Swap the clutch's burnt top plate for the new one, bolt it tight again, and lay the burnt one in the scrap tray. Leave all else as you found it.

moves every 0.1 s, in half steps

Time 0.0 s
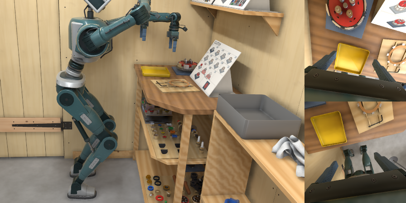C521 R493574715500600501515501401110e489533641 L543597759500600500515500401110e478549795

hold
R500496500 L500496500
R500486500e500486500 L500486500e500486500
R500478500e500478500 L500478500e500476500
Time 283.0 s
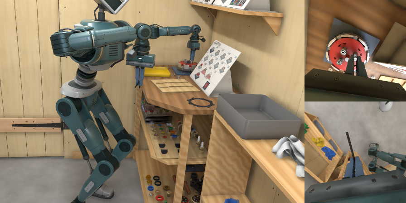C521 R494595542500600500402500518004e424554522 L582616778500600500529500404007e509570768

L503500499498500499511
hold
L502498501
L500494500
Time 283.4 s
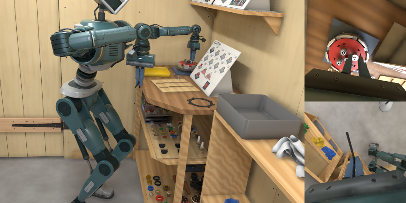C521 R494595542500600500402500518004e424554522 L583615778500600499529500404018e509570767

L500484500
L498474499502498501500
L493468495502486501500
L488468488500470500500
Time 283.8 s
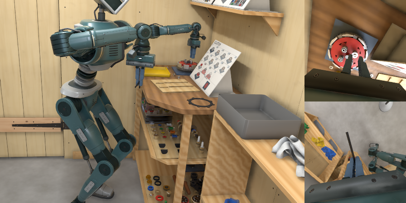C521 R494595542500600500402500518004e424554522 L582611777500600500533500406018e509569767

L476484479500444500500
L467504469500420500500
L460516466500408500500
L459518463500404500500
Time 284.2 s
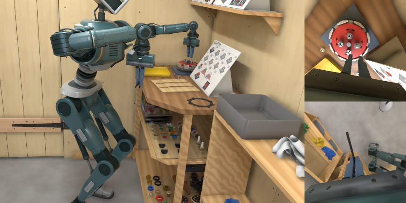C521 R494595542500600500402500518004e424554522 L576610771500600501576500435018e502569773

L459518463497404501500
L460518462497404501500
L459518463500404500500
L459518463500404500500
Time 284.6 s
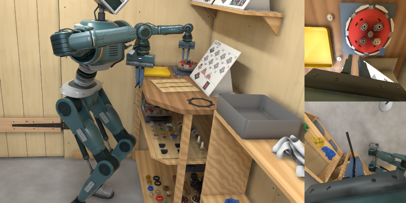C521 R494595542500600500402500518004e424554522 L567614763500600501600500499018e494570777

L461518464497404501500
L462518462497404501500
L459518463500402500500
L461516464500404500500
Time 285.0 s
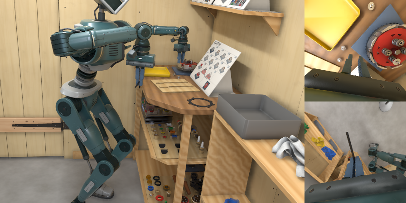C521 R494595542500600500402500518004e424554522 L558618755501600500576499565018e488569780

L463516465499404502500
L466520468499408502500
L471526475500430500500
L480532481500454500500
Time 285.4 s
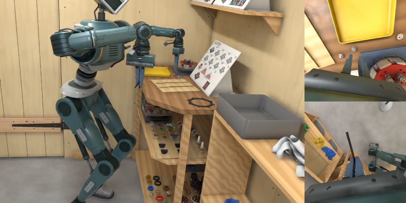C521 R494595542500600500402500518004e424554522 L551622749500600500524500597018e483568781

L489532489500478500500
L495528496
L497516501
hold
